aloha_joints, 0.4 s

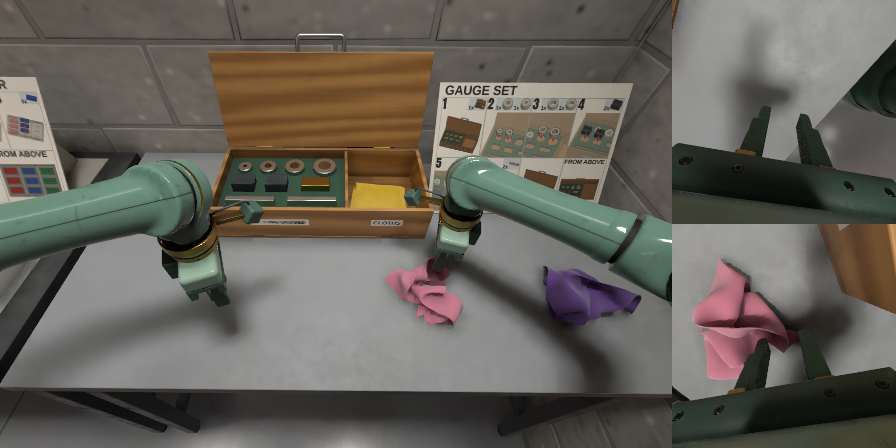R joints 62 36 -74 84 95 -100 4, 496 -214 55, 0 0 -100, 96 -30 0, 35. L joints 68 47 -78 121 107 -112 38, 379 186 141, 0 0 -100, -94 -34 0, 32. Torso joints 390. Base. Head 0 50. Camera 126 0 602, 64 0 -77, 0 -100 0
[1.184, 0.823, -1.366, 2.108, 1.866, -1.957, 0.661, 0.29, 1.082, 0.625, -1.299, 1.468, 1.663, -1.741, 0.072, 0.32, 0.390, 0.000, 0.000, 0.000, -0.002, 0.872]

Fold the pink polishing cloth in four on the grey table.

[1.184, 0.823, -1.366, 2.108, 1.866, -1.957, 0.661, 0.29, 1.051, 0.603, -1.300, 1.425, 1.619, -1.698, 0.019, 0.32, 0.390, 0.000, 0.000, 0.000, -0.002, 0.872]
